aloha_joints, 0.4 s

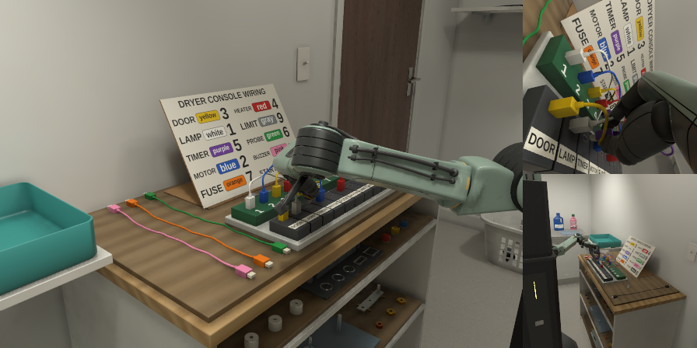R joints 53 20 84 -66 -96 34, 210 -530 945, -68 1 -73, -31 -91 28, 0, tips 15 46 148, 24 70 150, 8 54 76, -13 51 67. Torso joints 697. Base. Camera 949 -103 1267, -76 -57 -32, -60 80 0
[0.923, 0.355, 1.462, -1.158, -1.681, 0.600, 0.00, 0.015, 0.046, 0.148, 0.024, 0.070, 0.150, 0.008, 0.054, 0.076, -0.013, 0.051, 0.067, 0.697, 0.000, 0.000, 0.000]

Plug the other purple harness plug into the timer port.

[0.912, 0.352, 1.433, -1.191, -1.676, 0.661, 0.00, 0.023, 0.078, 0.134, 0.027, 0.037, 0.134, 0.008, 0.054, 0.076, -0.013, 0.051, 0.068, 0.697, 0.000, 0.000, 0.000]
